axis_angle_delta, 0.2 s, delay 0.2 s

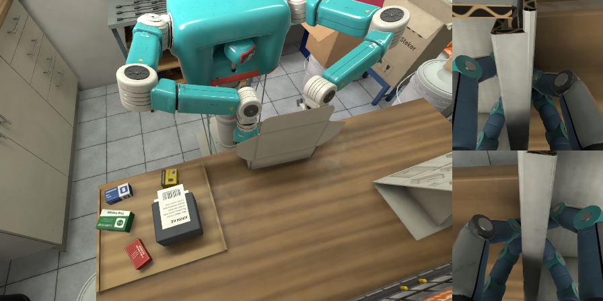R 466 -76 824, 15 -5 -99, 74 66 8, 13, tips 0 -8 120, 19 0 119, 0 18 119, -8 0 120. L 478 152 815, 14 0 -99, -66 74 -9, 11, tips 0 5 123, 19 0 118, 0 -19 120, -5 0 122. Base. Camera 840 -234 1488, -51 12 -85, 29 96 -4

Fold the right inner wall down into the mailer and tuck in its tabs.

right position: 0.0 0.4 -0.7; rotation: 1.00 -0.04 0.09 1.5; gripper: 0.0; thumb: 0.0 0.5 -0.3; index: 0.1 0.0 0.0; middle: 0.0 -0.1 0.0; ring: 0.7 0.0 -0.4
left position: -0.1 -0.1 -0.6; rotation: -0.17 0.77 0.61 0.4; gripper: 0.0; thumb: 0.0 -2.6 -2.1; index: -2.2 0.0 -1.3; middle: 0.0 2.6 -1.7; ring: 3.4 0.0 -3.2
base: 0.0 0.0 0.0
